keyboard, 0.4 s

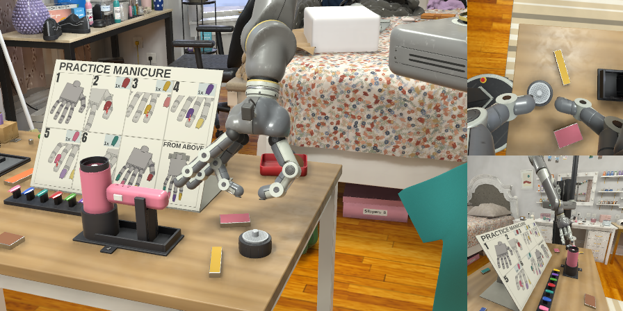R 20 455 1010, -14 90 -41, -95 0 32, 26, tips 0 -26 158, 30 125 157, 0 23 161, -30 125 157. Base. Camera 558, -1 35 94, 100 2 0

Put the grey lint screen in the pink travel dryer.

> d7 f16 s1 q1 x1
